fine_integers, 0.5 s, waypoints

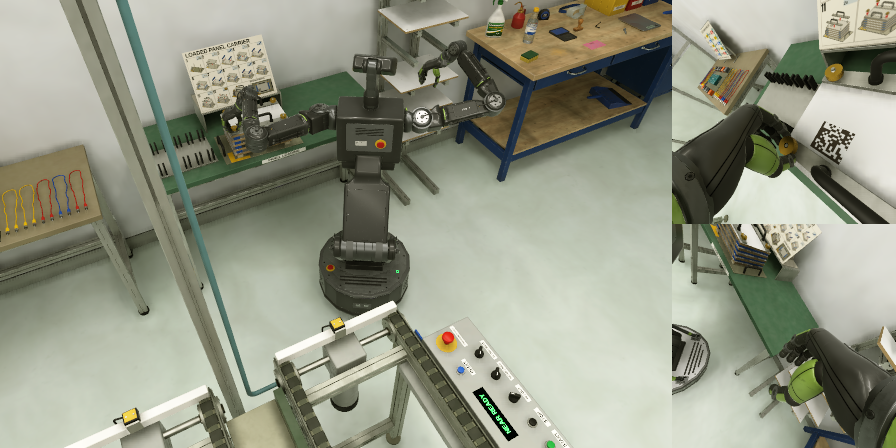R 336 -265 1172, 2 0 -100, 43 90 1, 46, tips 15 16 124, 21 78 125, 4 78 125, -13 78 122, -28 80 109. L 133 650 1025, 1 0 -100, -2 -100 0, 21, tips 15 -27 124, 21 -65 125, 4 -62 125, -13 -58 121, -27 -60 109. Base. Camera -1790 -12 2442, 68 6 -73, 8 -100 -1
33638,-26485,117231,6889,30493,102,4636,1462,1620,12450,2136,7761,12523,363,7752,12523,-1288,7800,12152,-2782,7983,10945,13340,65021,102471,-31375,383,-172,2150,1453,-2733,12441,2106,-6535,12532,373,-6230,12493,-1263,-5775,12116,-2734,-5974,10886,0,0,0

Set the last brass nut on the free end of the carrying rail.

33655,-26446,117251,6896,30509,101,4657,1439,1602,12454,2138,7748,12522,378,7797,12509,-1286,7804,12148,-2798,8020,10893,13360,64944,102291,-31479,398,-83,4588,1453,-1628,12448,2125,-7903,12473,364,-7754,12514,-1264,-7509,12117,-2835,-7409,10987,26,-58,-1
